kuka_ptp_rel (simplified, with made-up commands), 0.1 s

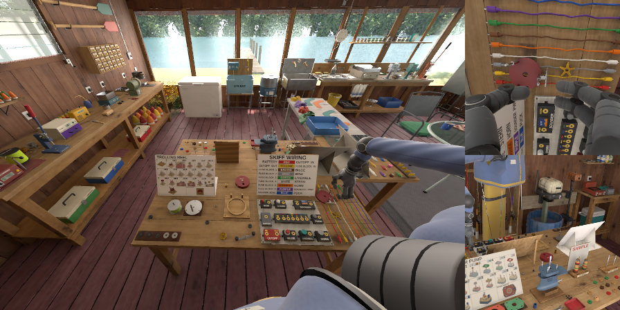R joints 121 93 -147 86 -64 -1 -72, 457 -881 133, 0 -1 -100, -92 40 0, 43, tips 0 -33 159, 15 32 160, -15 32 160. Torso joints 923. Base. Camera 132 -44 937, 72 -28 -63, -37 -93 -1

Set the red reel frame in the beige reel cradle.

PTP_REL {A1 -0.35, A2 -0.27, A3 -0.04, A4 0.01, A5 0.37, A6 0.17, A7 0.24}
GRIP(43.0)
